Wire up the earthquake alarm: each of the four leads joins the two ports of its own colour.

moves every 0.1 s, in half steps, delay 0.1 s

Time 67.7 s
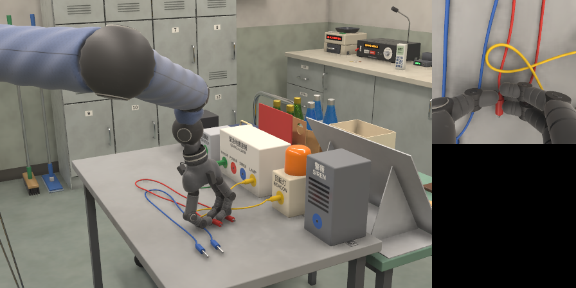C518 R497652564523597506573478564002t500481658i515501657m485508659e460529459

R477452499497492501500t500524485i500485491m500479488e491478490
R444444499491480505500t500522486i500486492m500480489
R416444501486468509500t500519488i500489493m500482491
R395450504481458514500t500519488i500489493
R401458521480450513500t500521486i500487491m500480489e528468543
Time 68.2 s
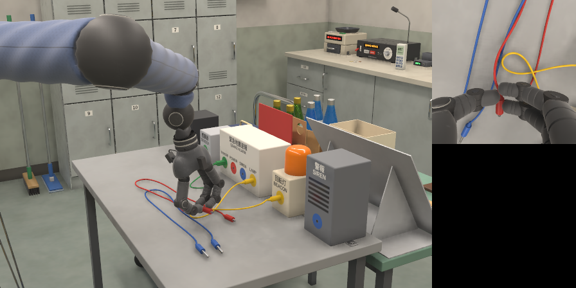C518 R488641563519598505565484574000t500482660i515500659m485508661e459524458

R427466548480444512500t500524484i500486490m500479487e547442581
R464474580486440509500t500526481i500484488m500477485e555440604
R497486604491442507500e555460610
R522492617494446504500e553482611
R537496618497448501500t500525483i500485489m500478486e545490604
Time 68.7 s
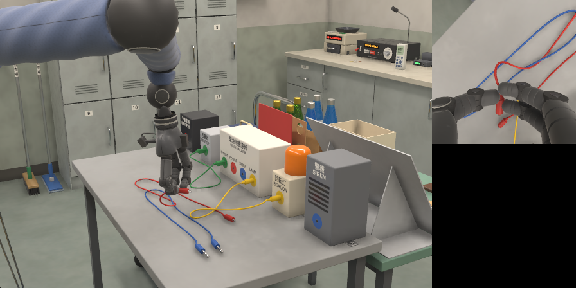C518 R473634578511599498523499597000t500482660i515500659m485508661e470512479

R541498618500450500500t500523485i500487491m500479488e537494596
R542500616503452499500t500519488i500489493m500482490e530496594
R542500616503454499500t500521486i500488492m500480489e526498592
R544500617503454499500t500523484i500486490m500479487e523500595
R546504606503458499500t500525482i500484488m500477485
